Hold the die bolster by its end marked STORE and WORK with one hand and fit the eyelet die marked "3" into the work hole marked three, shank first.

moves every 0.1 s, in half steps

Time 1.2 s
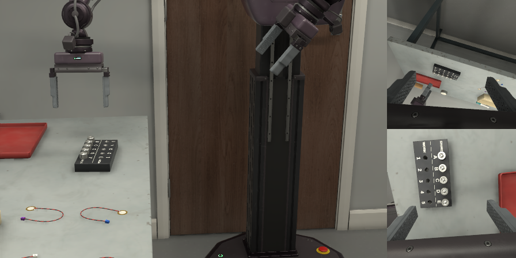C519 R434608595501598480400500497110e443510680 L540577587436577505512516402110e648501623

R557566435489504500500 L457516521471538527500
R548556449490502501500 L477508513482520516500
R534536466493502501500
R518516484 L501498504
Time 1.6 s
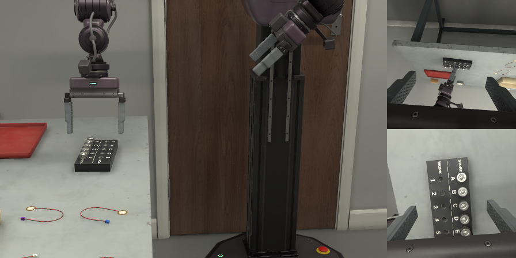C519 R443619585500597475400500499110e442522672 L535579589430571506498506400110e649505622

R509504497497500500500
R503498503
hold
hold
hold
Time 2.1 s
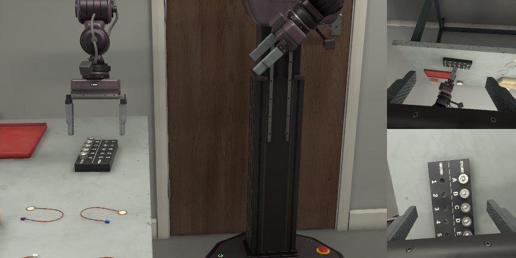C519 R443619584500597474400500499110e442523672 L535578589430571506498506400110e649506622

hold
R503496506 L504498504
R503494506
hold
